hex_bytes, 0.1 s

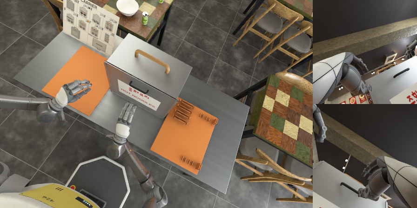R -5 762 249, 36 3 93, -1 -100 4, 36, tips 14 25 134, 25 77 136, 7 77 136, -11 78 132. L -211 746 334, 77 21 60, -16 98 -13, 39, tips 14 -23 134, 25 -78 136, 7 -79 136, -11 -43 72. Base. Camera 1077, 16 93 33, 99 -17 0

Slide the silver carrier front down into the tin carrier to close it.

done
